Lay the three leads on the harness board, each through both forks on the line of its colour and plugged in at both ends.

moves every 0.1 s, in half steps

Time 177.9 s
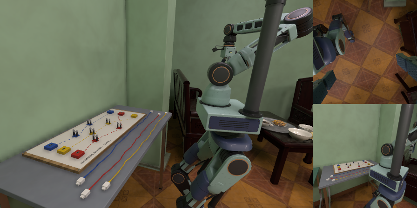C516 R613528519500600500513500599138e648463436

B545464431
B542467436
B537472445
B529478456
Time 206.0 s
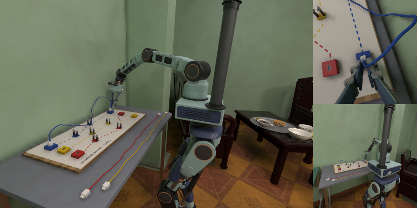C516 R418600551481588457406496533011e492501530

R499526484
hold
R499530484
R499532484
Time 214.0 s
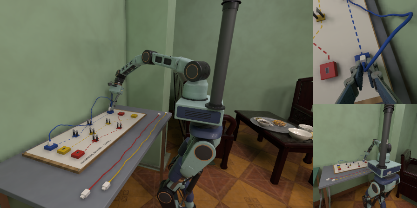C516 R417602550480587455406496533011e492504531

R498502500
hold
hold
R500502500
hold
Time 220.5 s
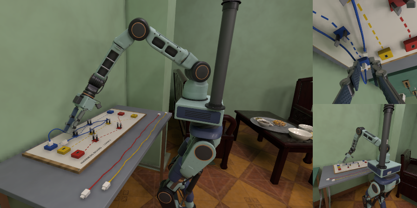C516 R397594434460578451581505442024e480472456

R513516501472510512500
R509514502477508509500
R506510501483506508500
hold
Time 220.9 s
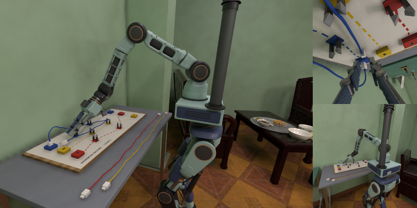C516 R398596435451565442577500436024e477475465

hold
hold
hold
R500502500
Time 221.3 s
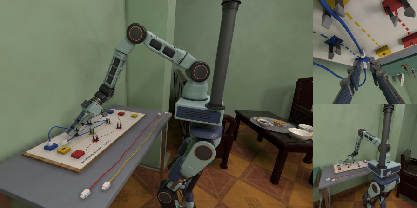C516 R398596435451564441577500436024e477476465

R495508495
R488516490
R485522487
R485524487e489524486
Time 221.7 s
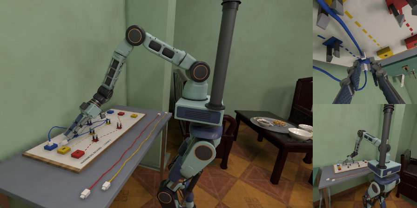C516 R396599433451564441577500436024e476479464

R489524488
R492522491
R495516497
R497512497
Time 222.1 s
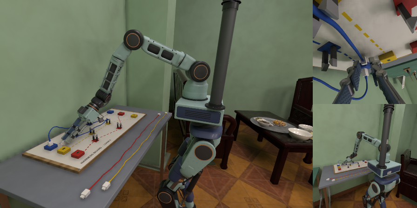C516 R395604431451564441577500436024e474483463

hold
hold
R498500502
hold
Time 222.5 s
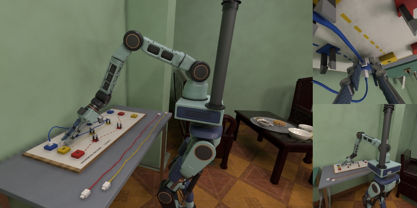C516 R394605431451564441577500436024e473484463

R500500500500500500476
R498500500
hold
R498500502
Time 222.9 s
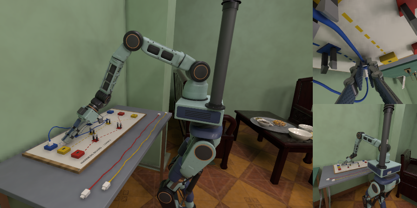C516 R394605431451564441577500436011e473484463

R498496502
R498478502502498500500
R500454500505496497500
R503428497509492494500
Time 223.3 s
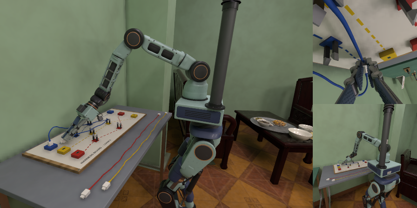C516 R394600431452565441577500437011e475480463

R507408494511486494500
R515394493515476493500e542434475
R522386487516466490500e544440466
R527386482520460490500e542450467
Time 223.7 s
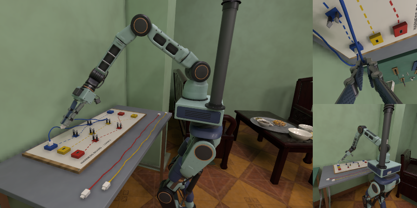C516 R397578430466574442587502451011e484466458

R529382484523456491500e538458469
R534388489523454491500
R542394495521454492500
R550406506521452493500
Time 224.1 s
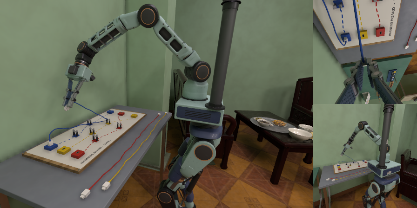C516 R405554428488585448598502482011e492457453

R558416514520450496500
R564426521518450498500
R569436528516450501500
R574442531516450501500
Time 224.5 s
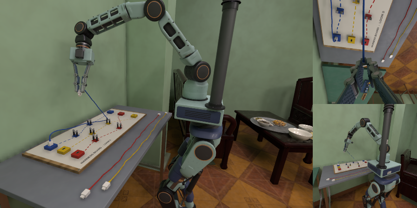C516 R416540433503591458599502513011e499451453

R572446532516450501500
R561454526514458499500
R547464519510468500500
R526480507506480499500
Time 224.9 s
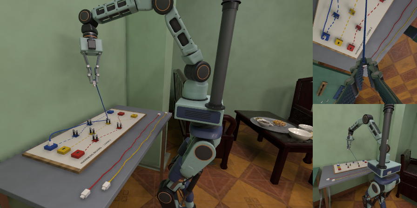C516 R431530441514595472589500546011e507444454

hold
hold
R500494492
R502494498498496502500
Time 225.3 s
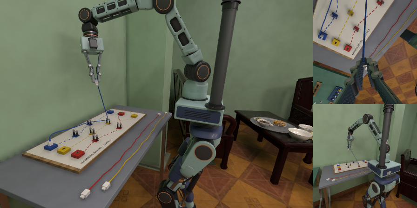C516 R432529441516595474587499549011e507444454

R504494518501486504500
R507494541503474505500
R508494568504460507500e499498513
R511496590506450507500
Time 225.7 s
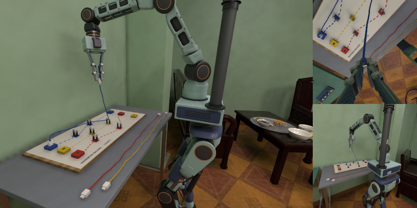C516 R433528450516596478577502564011e508443456

R512498596508448507500
R513498598508448509500
R511500598508448509500
R511500598506448507500
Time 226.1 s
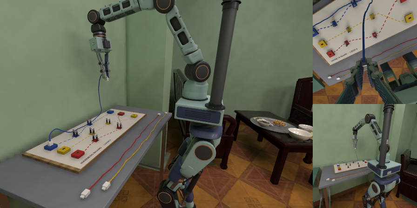C516 R435528472516598489547502588011e509442462

R511502598505448505500
R511504598505448505500
R511506600505446503500
R509506600504446501500
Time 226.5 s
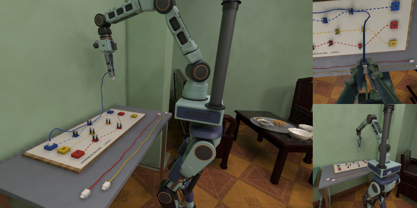C516 R437529493515599498509501600011e509441469

R509508598502448500500
R509510598502448500500
R507514601502446500500
R506516603502446500500e484514532
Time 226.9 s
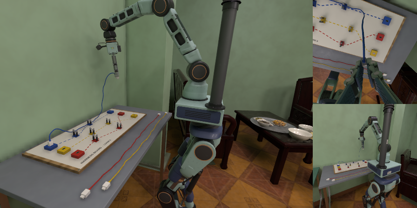C516 R439531515515599504470501595011e507443476

R500522606502446500500
R494528608500446500500
R486540609498446502500
R478550609497450505500
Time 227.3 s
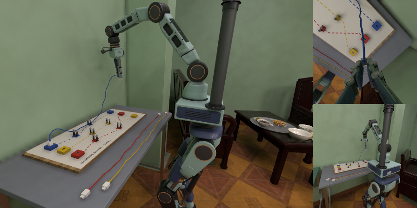C516 R438537538512599508435502576011e502448486

R472556608497452505500
R467560603497454507500
R468556591495460507500
R473546575495468505500
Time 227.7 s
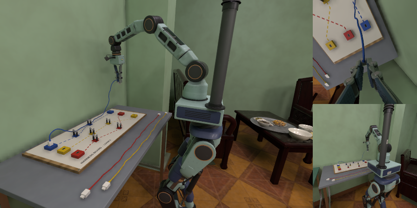C516 R431550560506600507414502550011e496461503

R480534558499476504500
R484526540501482504500
R492512518
R497502505500498502500
